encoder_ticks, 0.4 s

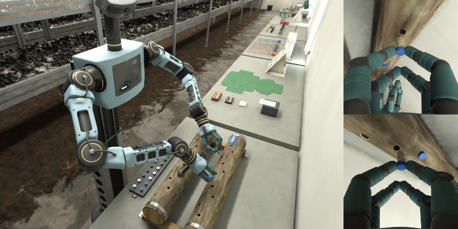R joints 47 38 -69 95 37 -45 -77, 584 -81 176, 59 36 -73, -68 70 -20, 10, tips 18 -12 130, 19 15 131, -19 4 131, -19 -7 131. L joints 39 49 -74 103 9 -26 -84, 546 104 156, 70 -46 -55, 71 36 60, 10, tips 19 12 131, 19 -14 131, -19 -5 130, -19 6 130. Torso joints 889. Base. Camera 720 -733 898, -38 74 -55, 88 47 3
2585,2481,1261,3131,2465,1530,1168,10,18,-12,130,19,15,131,-19,4,131,-19,-7,131,2495,2608,1201,3217,2152,1757,1096,10,19,12,131,19,-14,131,-19,-5,130,-19,6,130,889,0,0,2048

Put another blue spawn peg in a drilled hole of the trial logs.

2587,2462,1257,3088,2459,1555,1156,0,18,-4,128,19,1,126,-19,-9,124,-19,6,125,2490,2586,1204,3171,2126,1792,1091,0,19,3,128,19,1,125,-19,5,124,-19,-5,124,889,0,0,2048
